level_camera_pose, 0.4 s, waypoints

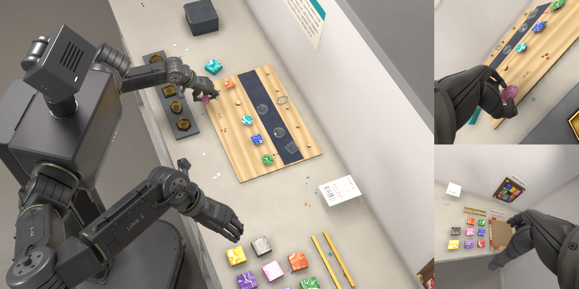R -16 1082 453, 0 100 0, 97 0 -24, 81, tips 13 -10 103, 18 89 104, 3 90 105, -11 90 102, -24 88 86. L -65 1481 1104, 1 100 1, -99 1 -17, 16, tips 14 -19 91, 14 -58 92, 6 -38 54, -9 -35 49, -18 -34 44. Base. Camera 1531, -1 85 52, 100 2 0
R496770363500600500597500476081t500500500i500500500m500500500r500500500l500500500 L484870526501600501401501483016t500500500i500500500m500500500r500500500l500500500 B500500500

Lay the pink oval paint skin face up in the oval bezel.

L461871524501600500406501466001t500497499i501505498r500500501
